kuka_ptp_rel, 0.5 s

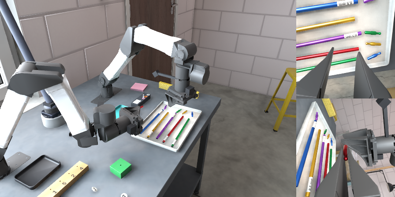R joints 40 33 131 -72 59 93, 353 110 104, 33 94 -2, 7 0 100, 7. L joints 11 41 57 84 95 -11, 450 245 87, -2 9 -100, 38 92 7, 38. Camera 740 -556 581, -40 78 -49, 89 45 0

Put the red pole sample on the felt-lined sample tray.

R: PTP_REL {A1 -0.15, A2 -0.24, A3 0.68, A4 -1.35, A5 -0.12, A6 0.13}
R: GRIP(0.0)
L: PTP_REL {A1 3.32, A2 1.16, A3 5.14, A4 -5.32, A5 3.42, A6 -51.83}
L: GRIP(41.7)
